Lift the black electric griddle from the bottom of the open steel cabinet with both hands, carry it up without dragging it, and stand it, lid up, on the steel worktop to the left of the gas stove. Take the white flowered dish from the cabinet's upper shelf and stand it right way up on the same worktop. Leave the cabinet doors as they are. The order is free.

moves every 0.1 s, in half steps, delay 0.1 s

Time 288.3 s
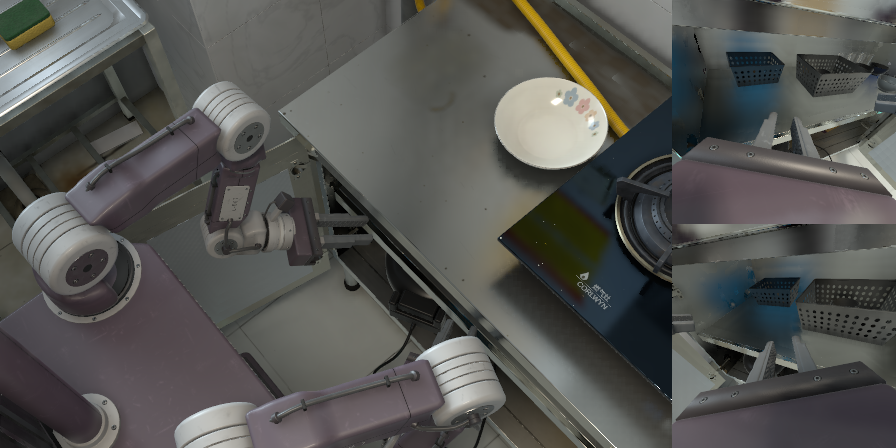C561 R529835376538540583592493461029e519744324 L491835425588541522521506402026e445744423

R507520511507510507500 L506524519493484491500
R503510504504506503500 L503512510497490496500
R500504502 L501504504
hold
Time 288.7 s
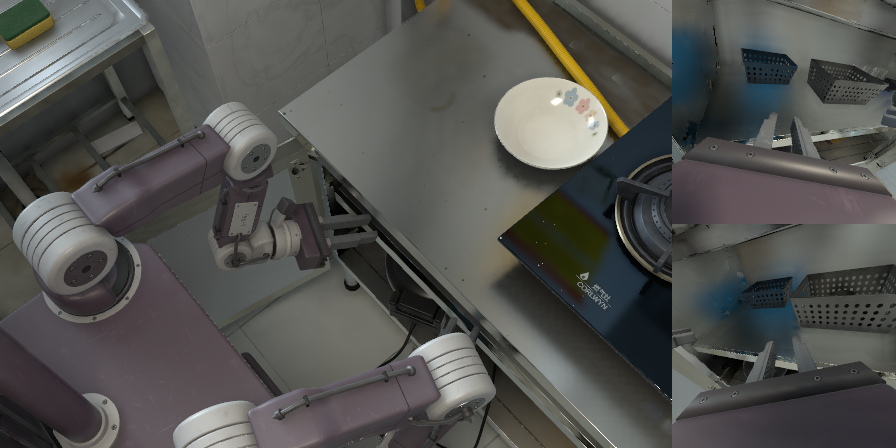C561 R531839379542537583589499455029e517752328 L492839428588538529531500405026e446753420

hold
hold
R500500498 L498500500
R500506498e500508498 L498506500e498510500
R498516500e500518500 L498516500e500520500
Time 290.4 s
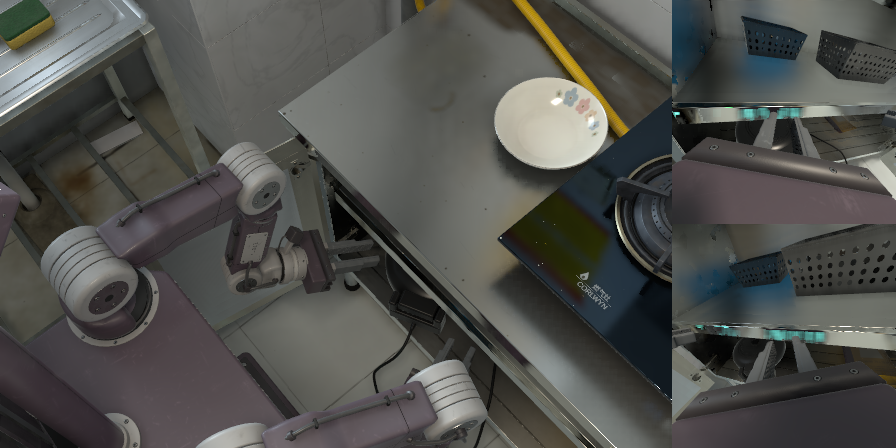C561 R531867379542538583589499455029e517780328 L492868428588538529531501405026e446781420

R500544500e500546500 L498544500e500548500
R498544500e500546500 L498544500e500548500
R498544500e500546500 L500544498e500546500
R500544500e500546500 L500544498e500546500
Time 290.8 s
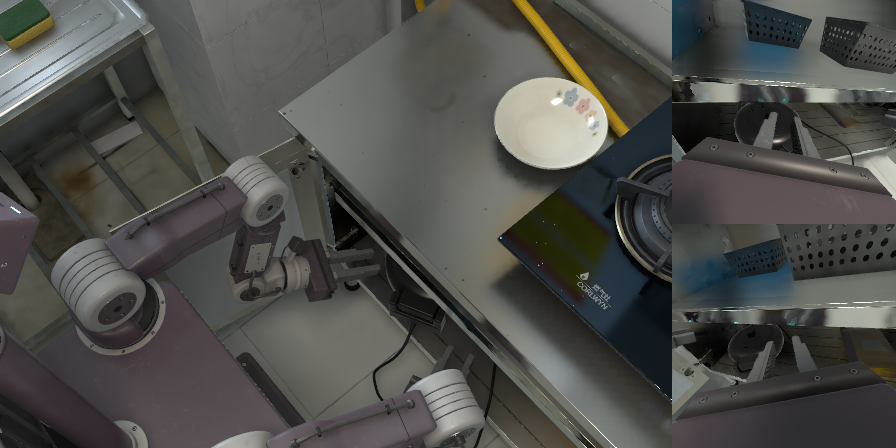C561 R531876378542538583589499455029e517787328 L492876428588538529531501405026e446788420

R500542500e500546500 L500542500e500546500
R500542500e500544500 L498542500e498546502
R500542500e500544500 L498542500e498544502
R498540500e500544500 L500540500e500544500
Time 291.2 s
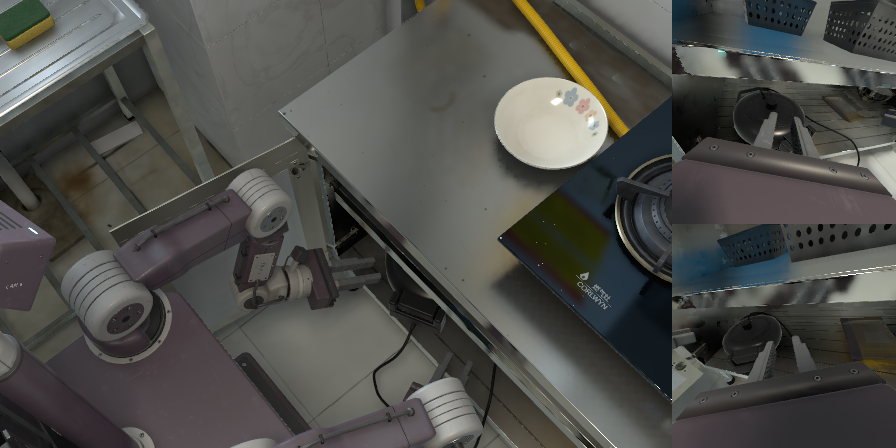C561 R531886379542538583589499455029e517797328 L492886428588538529531501405026e446798420

R498542498e500544500 L500542500e500544500
R500542500e500544500 L500542500e500546500
R500544500e500546500 L498544500e498546500
R500540500e500542500 L498540500e500544500
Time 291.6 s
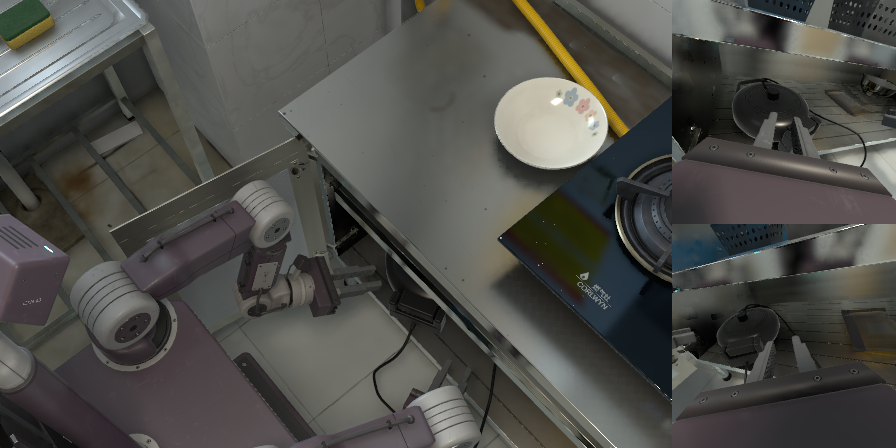C561 R531896379542538583589499455029e517809328 L492897428588538529531501405026e446810420

R498538500e500542500 L500538500e500542500
R498538500e500542500 L500538500e500542500
R500536500e500538500 L500536500e500538500
R500528500e502530500 L500528500e500532502
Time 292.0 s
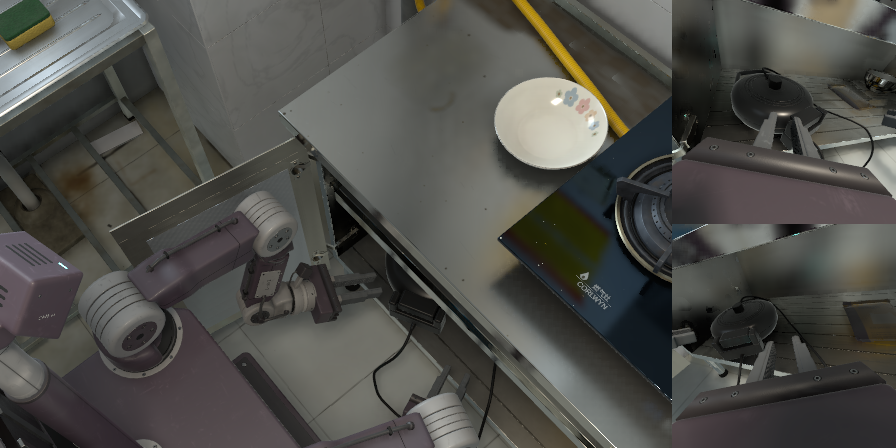C561 R531904379542538583589499455029e517816328 L492904428588538529531501405026e446816420

R500518500e502522500 L500518500e500522502
R500510500 L498508500
hold
R498500498
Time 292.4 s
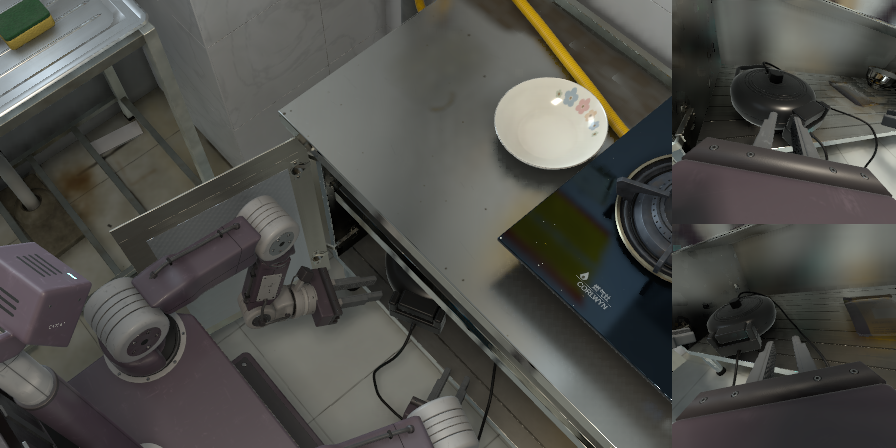C561 R531907379542538583589499455029e517820328 L492908428588538529531501405026e446821420

L500502498
hold
hold
R498496512502500500540 L499498494504504503474
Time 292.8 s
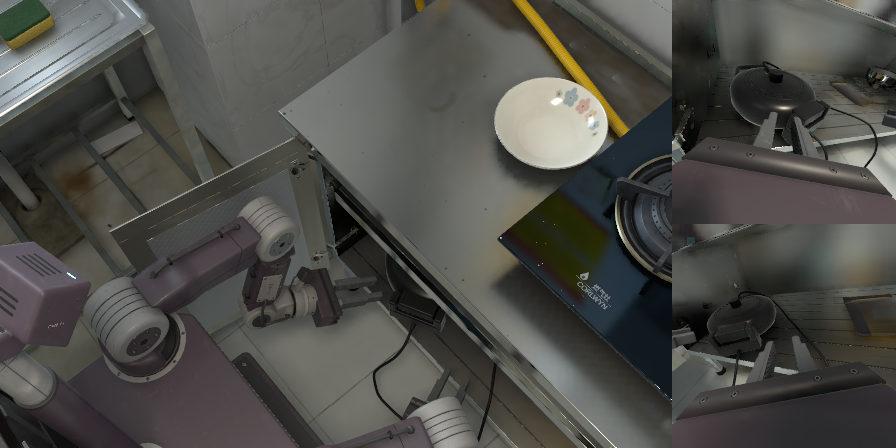C561 R531907378542538583589499455029e517820328 L492908428588538529531501405026e446821420

R495494526504498501500 L498496488505508509500
R491490541504496499500 L498494484508512515500
R489488553504494497500 L498492482511516522500
R488486561506494497500 L502492486515520524500
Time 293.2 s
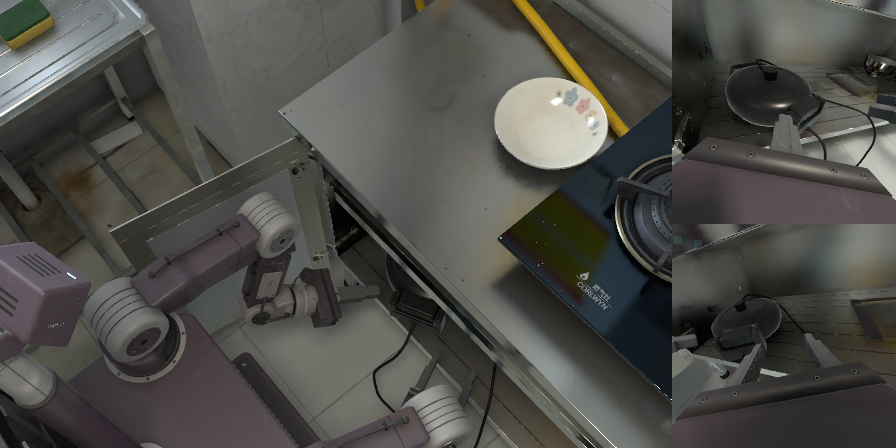C561 R529906387540535585590500457069e514820335 L492907425586546524522509403000e447815420

R487484565506492497500 L503492494515520526500
R487484567506492497500 L505494505515518526500
R487484567506492497500 L507496511517518526500
R485486567506492499500 L506500519517518526500
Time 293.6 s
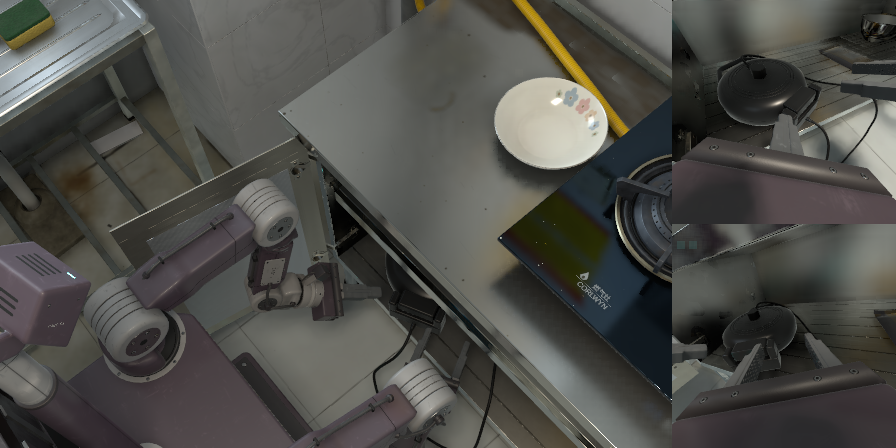C561 R527903399536531588592500462069e509819343 L493906425580557519508521403000e448806420

R485488569506492499500 L503500525517518524500
R487490569506494497500 L500502528519518525500
R485492569506494497500 L498504532519518525500
R487494569506492497500 L497506538519516525500
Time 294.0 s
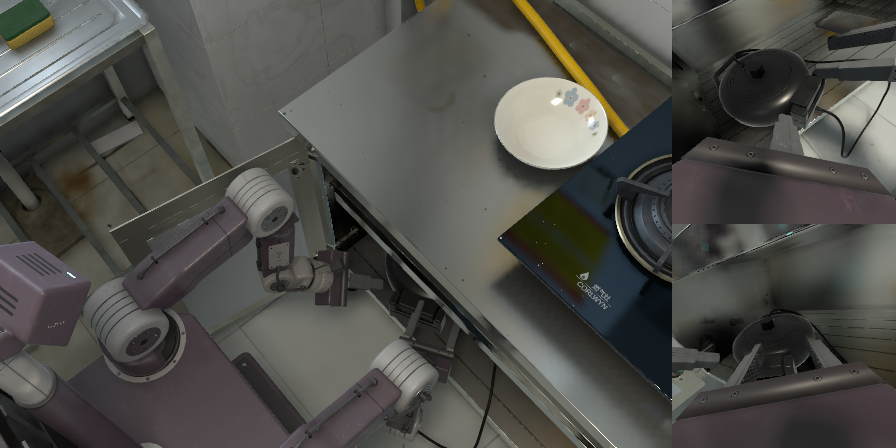C561 R523901416531525592595500468069e501820352 L493907431569570517487535407000e446795420

R487498569506492497500 L495510540519516525500
R488500559506494497500 L493512535517514520500
R490500547504496499500 L492510529516510516500
R494502533502496498500 L493508523513506512500
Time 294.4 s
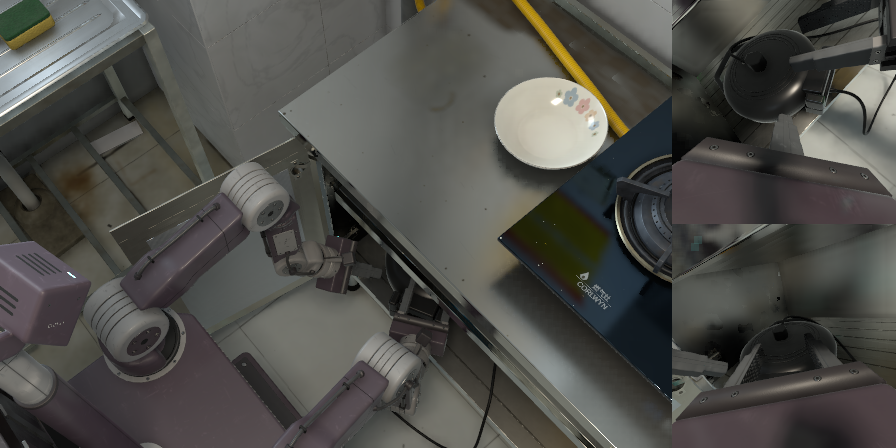C561 R521901428528521594596500472069e496823356 L492909438560577519473543414000e445793420

R495500526 L494506517509506507500
R495500520502498498500 L496504514505504505500
R496500514 L497502508503502504500
L497502504
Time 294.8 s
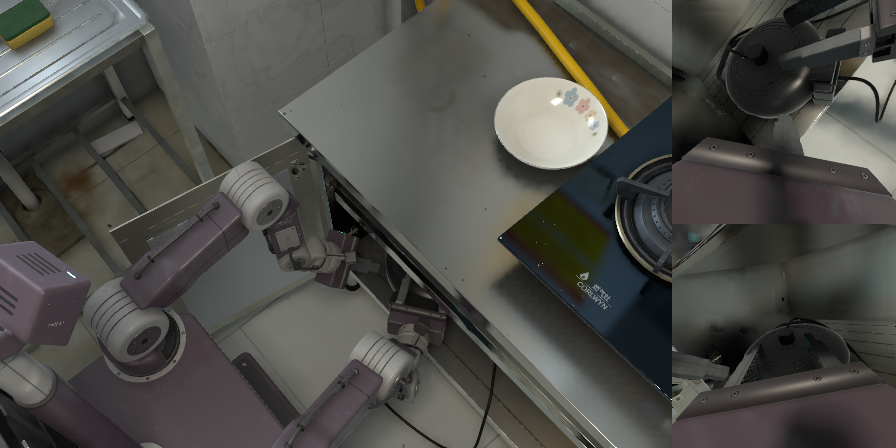C561 R520901434526519595596499474069e494826357 L491911442557580521467546417000e445793421

L500500500502500500500
hold
hold
hold
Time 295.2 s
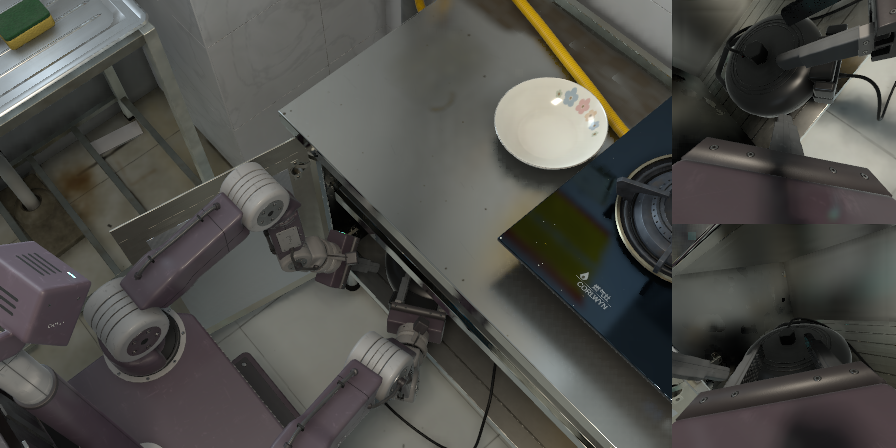C561 R520901434526519595596499474069e493827357 L491911442556580522467546418000e445794420

R500498500
L500498500
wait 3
L500496500
Re502498502 Le498500498
hold
R500496500e504498503 Le496500497
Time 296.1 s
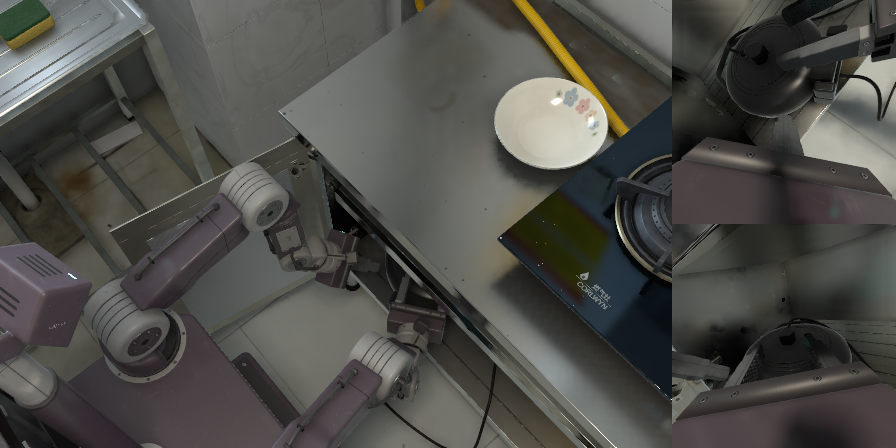C561 R520902434526519595596499474069e493827358 L491911442556580522467546418000e445794420

Re504498503 Le497500496
Re503498504 Le495502495
Re504498503 Le493502493
Re504498503 Le491502493
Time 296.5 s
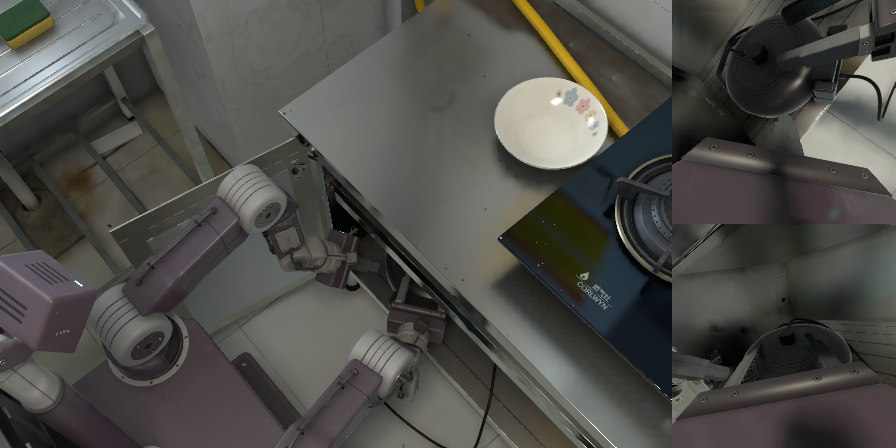C561 R520901434526519595596499474069e494826358 L491911442556580522467546418000e444794419

Re504498503 Le491502493
Re502498502 Le489502490
R500496500e502500500 Le487504490
Re502500500 Le487504488
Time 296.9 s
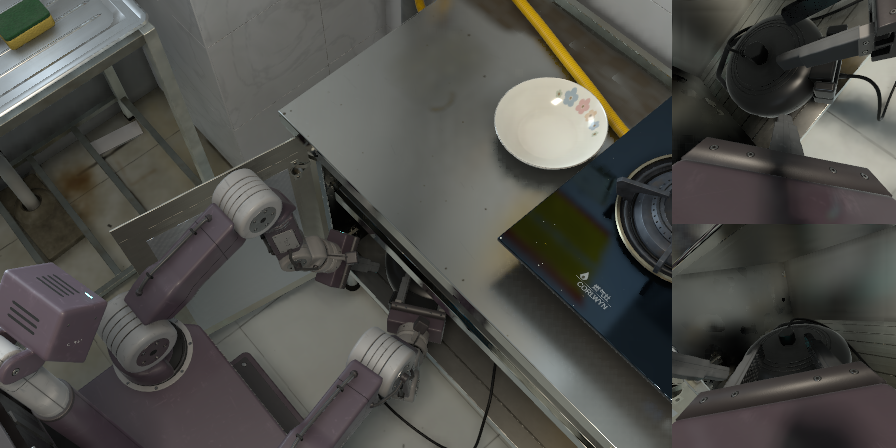C561 R520901434526519595596499473069e494826359 L491911442556580522467546418000e441794417

Re500500498 Le485504488
Re500500498 Le486506486
Re499502496 Le484506486
Re499502496 Le484508486
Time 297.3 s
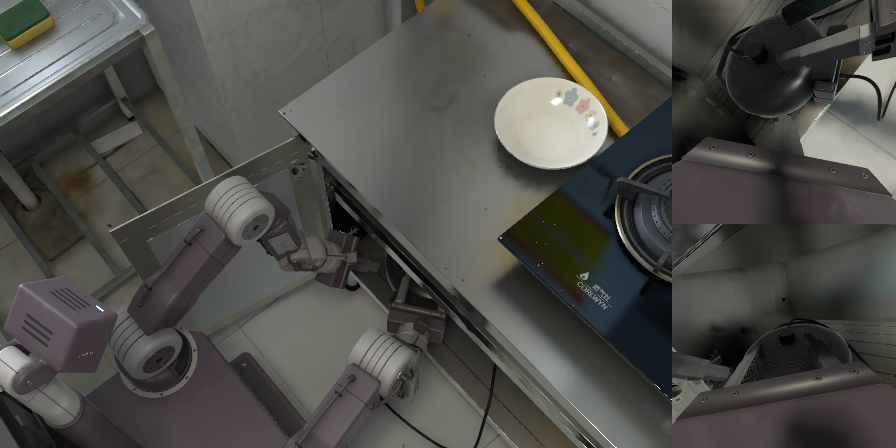C561 R520901434526519595596499474069e494826359 L491911442556580522467546418000e439795415

Re497502496 Le482508485
Re497502494 Le482510485
Re495504493 Le482510483
R500498500e495504491 Le482512483
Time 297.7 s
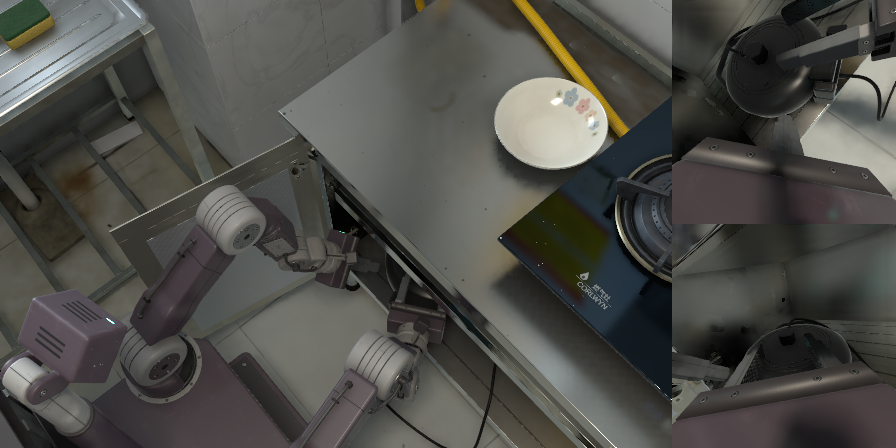C561 R520901434526519595596499474069e494826358 L491911442556580522467546418000e435797412

Re495504491 Le480512483
Re493504491 Le480514483
Re493504489 Le482514483
Re493504491 Le484514486
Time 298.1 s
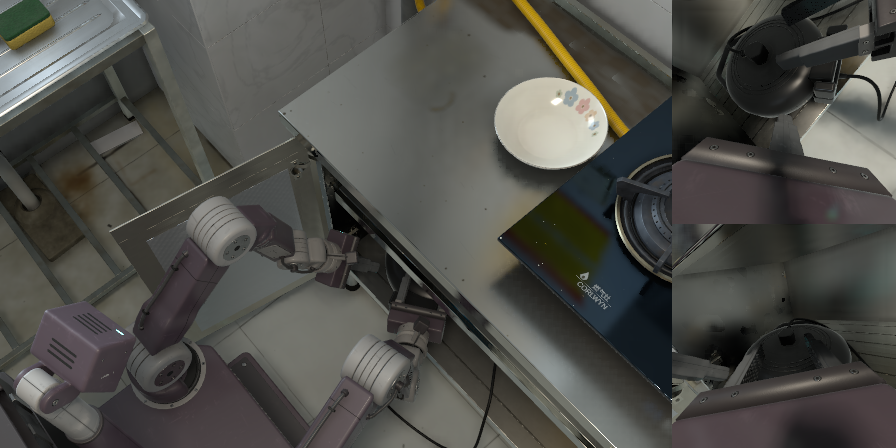C561 R520901434526519595596499473069e492827356 L491911442556580522467546418000e431799408

R500500500e495504491 Le487512488
Re497504494 L500500500e491510491
Re497504496 Le493510493
hold
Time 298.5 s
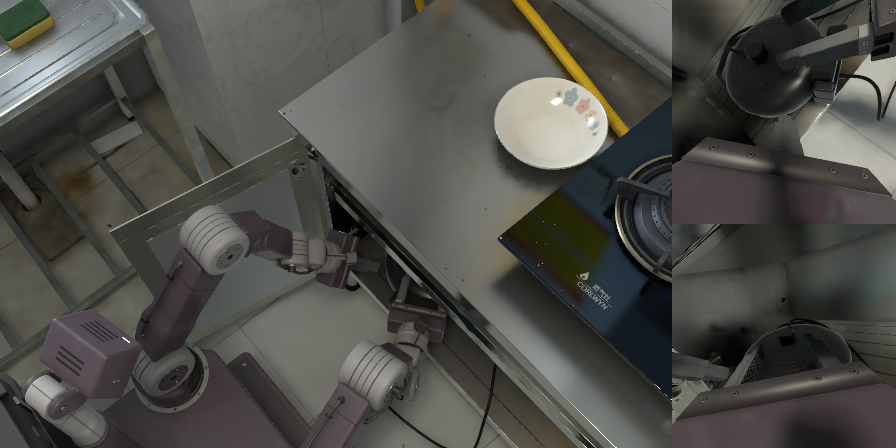C561 R520901434526519595596499474069e491828354 L491911442556580522467546418000e427802405

Re499502496 Le497506496
hold
hold
hold
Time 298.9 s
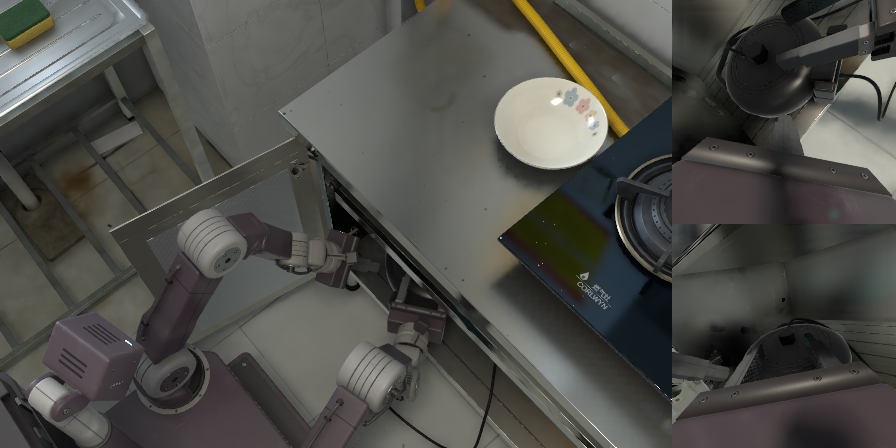C561 R520901434526519595596499474069e490828354 L491911442556580522467546418000e427803404

hold
R500500502 L497508504502498500500
R501500504 L496518512504498501500
R503502510500502500500 L495534526508496499500
R504504517 L495542536510494497500
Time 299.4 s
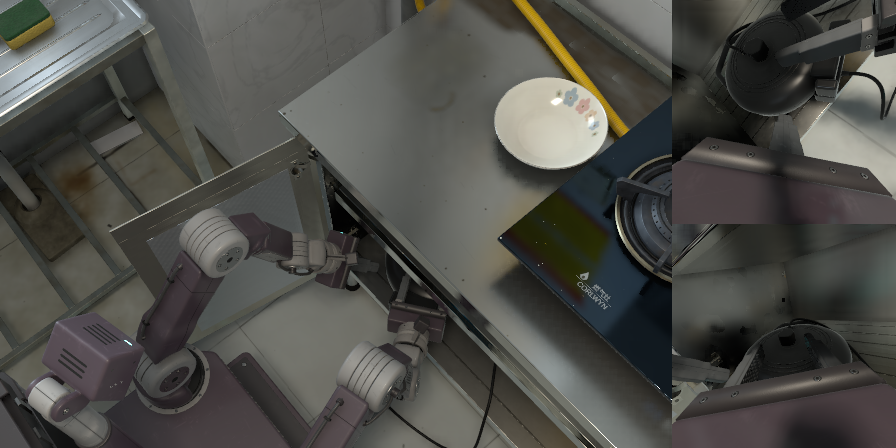C561 R520901435526519595596499474069e490828354 L491913443556580524467547418000e428804405

R509510521498502502500 L499540536510494497500
R513512524 L506530531
R513508526 L507516521504498499500
R511504526
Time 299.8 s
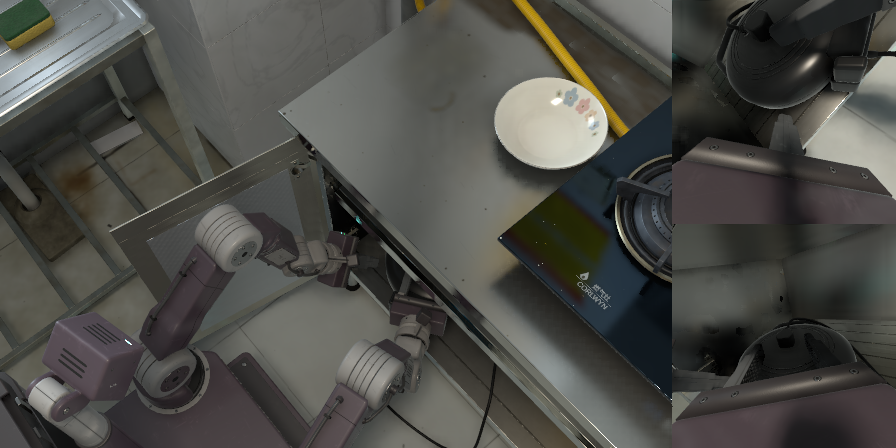C561 R522903439527520594596500472069e490831356 L491921451556577530471553420000e432811411

R508500529 L502498502
R508502531
R510502534
R510500532
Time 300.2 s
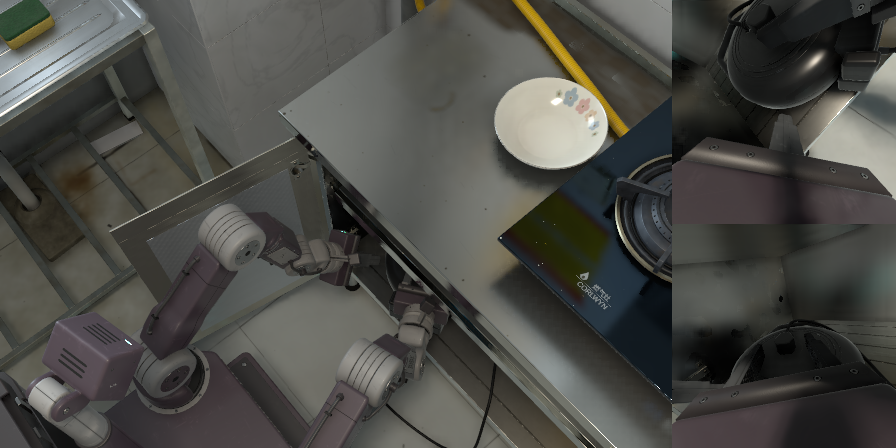C561 R524904446527520594596500472069e489834358 L492922452556577531471553421000e433812412

R507498523
R504498515
hold
hold
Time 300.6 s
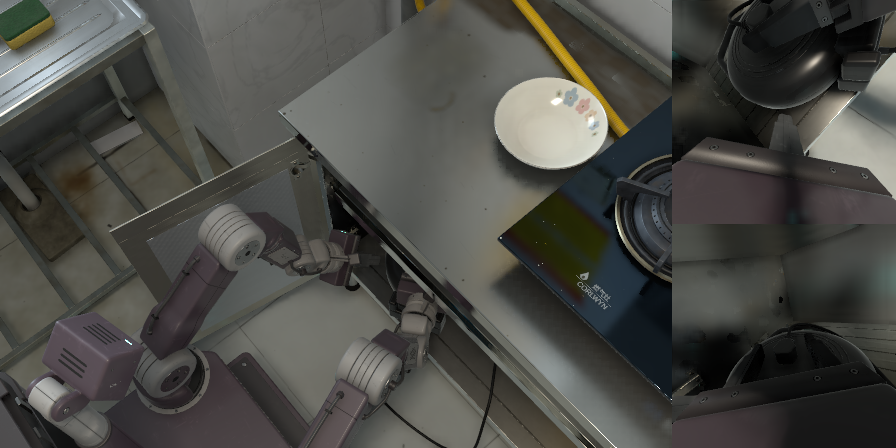C561 R526905451527520594596500472069e489837359 L492922452556577531471553421000e433812412

R500498500
R500498500500500500460
R500498500500500500460
R500498500500500500460
R500498500500500500460
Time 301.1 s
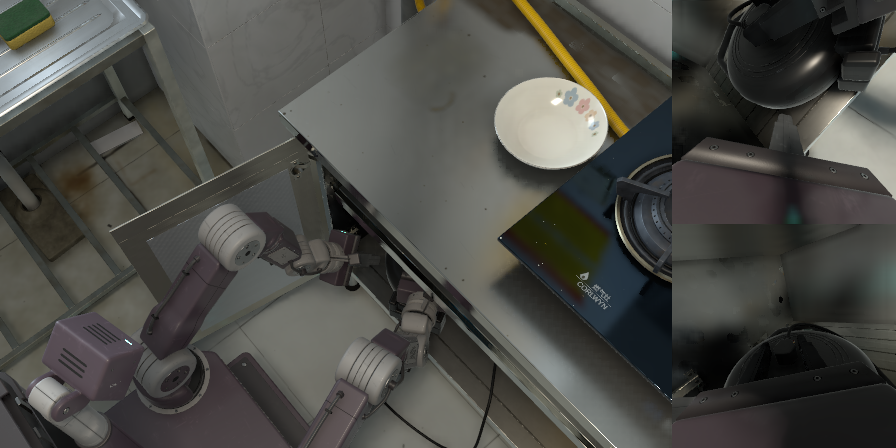C561 R526905452527520594596500472035e489837359 L492922452556577531471553421000e433812412

R498498498500500500490
R498498498500500500490
R500498500500500500490
hold
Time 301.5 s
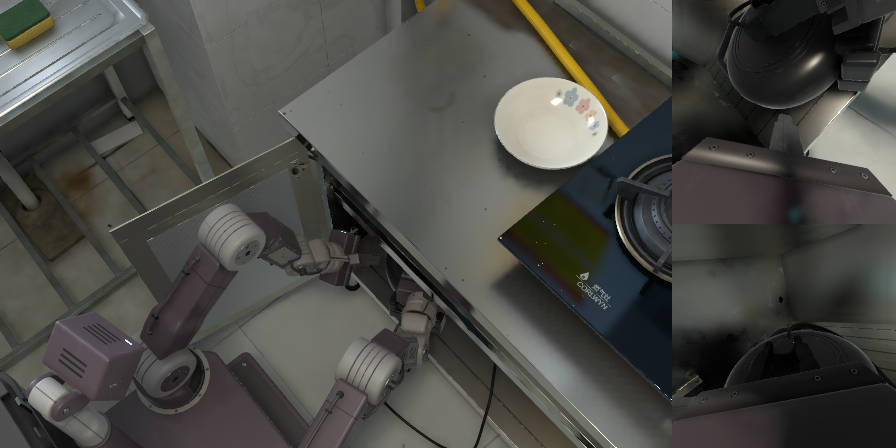C561 R526905451527521594596500472034e489837359 L492922452556577531471553421000e433812412

hold
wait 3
R506490499502500500500 L497498496
R514482500506498503500 L493498491
R532478500505494505500 L490496483500500502500
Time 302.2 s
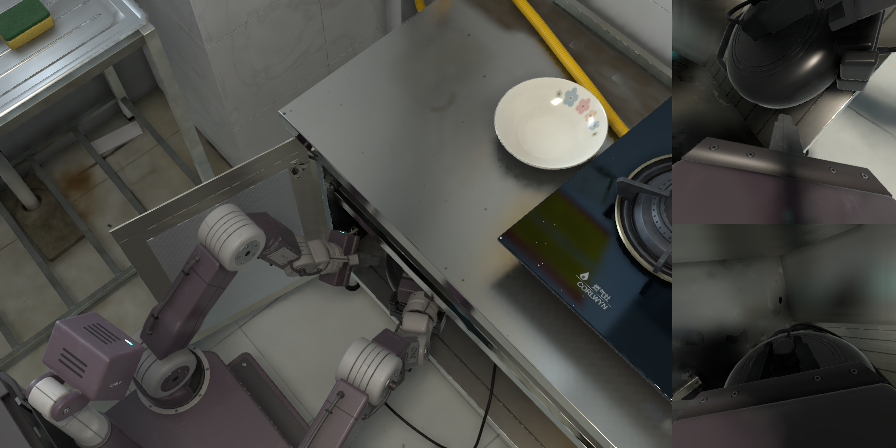C561 R527904452527520594596500472034e489837359 L491922451556577531471553420000e433812412

R549482494505494507500 L487496476497500504500
R561484484503494506500 L487496476
R566488472503496506500 L488498480498502502500
R568498463503498504500 L494498487
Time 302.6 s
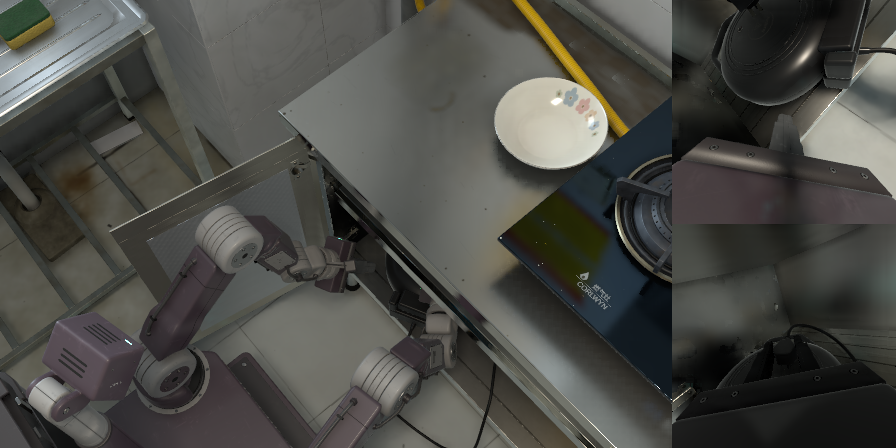C561 R540900449521518596597507477034e498839353 L488922446555578530470552420000e432810409

R564504456501500504500 L497500494
R558508459499500504500
R549512464497498504500 L498500498
R540514471
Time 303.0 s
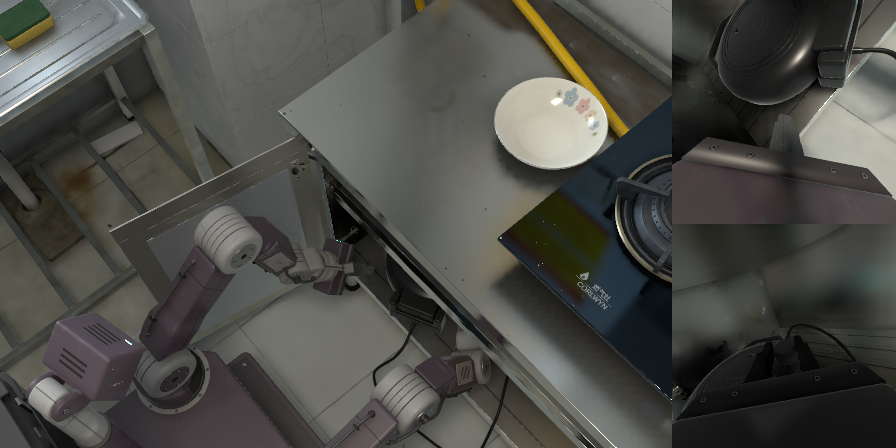C561 R551902441520518596597509478034e504842348 L488922446555578529469551420000e432810409

R533516476496500501500 L500500500
R537520477494500503500 L502502502
R544526474494498503500 L501502504
R535528478494498503500 L503502506
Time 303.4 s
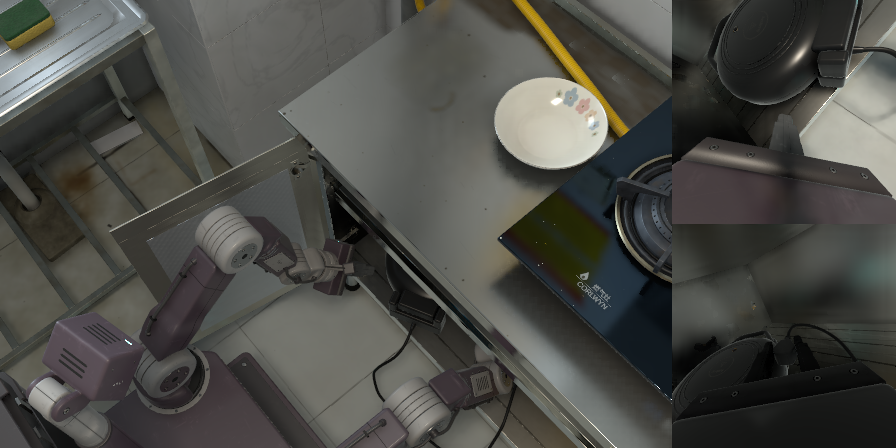C561 R559907436519522596597511479034e508847344 L488922446555578529469551420000e432810409

R522530487494498503500 L505502509
R511542493491496505500 L510502513502498498500
R501554496487494506500 L515502520503498496500
R496550499487496506500 L517502520
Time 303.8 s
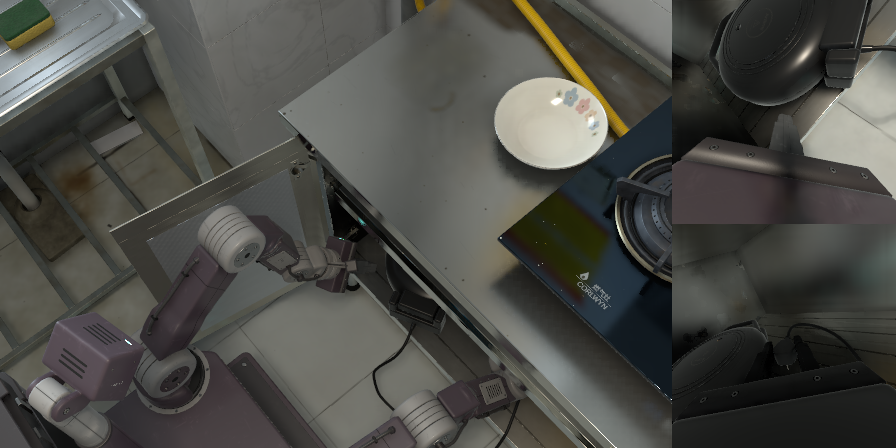C561 R564915433515529595597513481034e511856341 L490923448555578530470552420000e433811410

R492534503491496505500 L516500518502500498500
R489522505 L509498511
R489514505498500500500
R494506503498500500500
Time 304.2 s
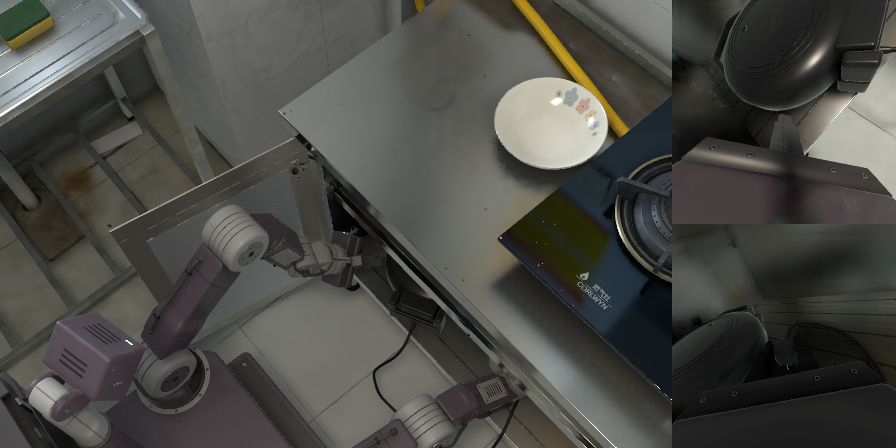C561 R562923434512534593597514482034e511862341 L493924452556577531471553421000e434813412

L500498500
hold
hold
R494496499 L506496497
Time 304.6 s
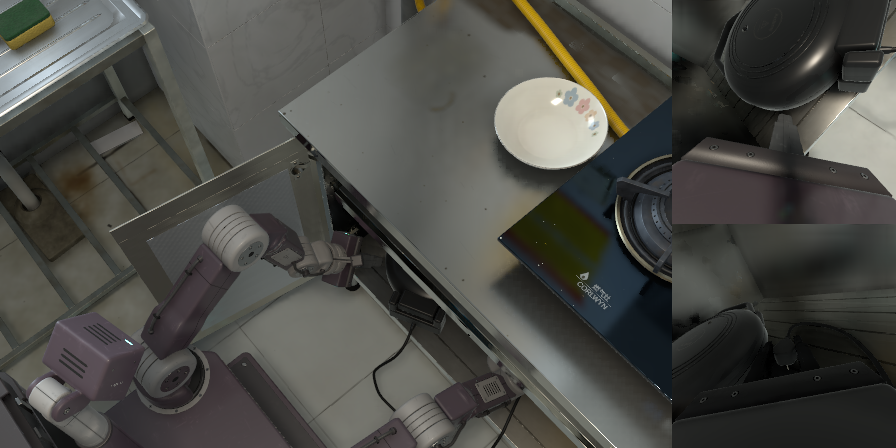C561 R562923434512535593597514482034e511863342 L493924452556577531471553421000e434813412

R488494502 L513494496
R485494504 L515496496
R485496504 L515498496500500498500
R481496506 L513498496
